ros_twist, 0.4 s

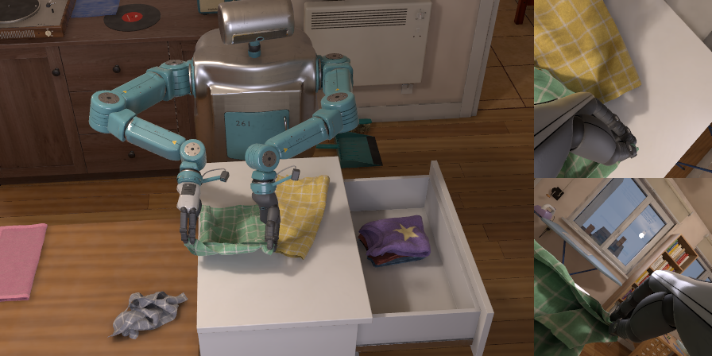R 670 -186 297, 52 -7 -85, 84 -12 53, 0, tips 15 38 125, 22 51 126, 5 50 126. L 703 15 288, 92 -7 -38, 37 -11 92, 0, tips 14 -39 125, 21 -49 125, 4 -48 126. Base. Camera 1986 -29 1600, -76 2 -65, 5 100 -2

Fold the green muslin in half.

right_twist: {linear: {x: 0.022, y: -0.003, z: -0.039}, angular: {x: 0.00, y: 0.00, z: 0.00}}
right_gripper: {position: 0.000}
right_thumb: {thumb_x: 0.000, thumb_y: 0.000, thumb_z: 0.000}
right_index: {index_x: 0.000, index_y: 0.000, index_z: 0.000}
right_middle: {middle_x: 0.000, middle_y: 0.000, middle_z: 0.000}
left_twist: {linear: {x: 0.022, y: -0.003, z: -0.038}, angular: {x: 0.00, y: 0.00, z: 0.00}}
left_gripper: {position: 0.000}
left_thumb: {thumb_x: 0.000, thumb_y: 0.000, thumb_z: 0.000}
left_index: {index_x: 0.000, index_y: 0.000, index_z: 0.000}
left_middle: {middle_x: 0.000, middle_y: 0.000, middle_z: 0.000}
cmd_vel: {linear: {x: 0.000, y: 0.000}, angular: {z: 0.000}}
